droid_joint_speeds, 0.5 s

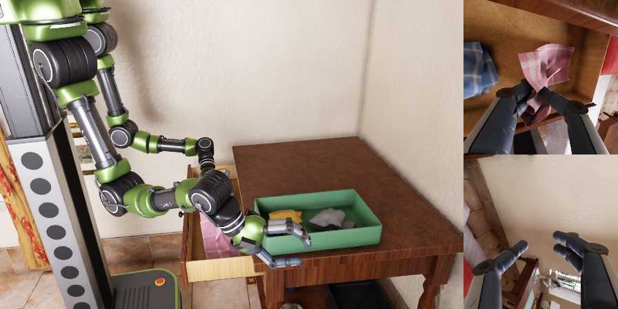R joints 45 15 101 10 -85 -30, 582 -610 1012, 90 -28 -32, 34 2 94, 40, tips 0 -29 145, 12 28 147, -12 28 146. L joints -14 -2 85 63 -76 84, 441 -17 762, 6 -38 -92, -11 -92 38, 0, tips 0 1 143, 12 -4 147, -12 -4 148. Torso joints 650. Base. Camera 369 -1182 1542, 12 89 -43, 99 -16 -5

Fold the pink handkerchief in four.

[0.00, 0.00, 0.00, 0.00, 0.00, 0.00, 0.69, 0.000, 0.000, 0.000, 0.000, 0.000, 0.000, 0.000, 0.000, 0.000, 0.13, 0.01, -0.07, 0.01, -0.09, -0.12, 1.00, 0.000, 0.000, 0.000, 0.000, 0.000, 0.000, 0.000, 0.000, 0.000, 0.000, 0.000, 0.000, 0.000]
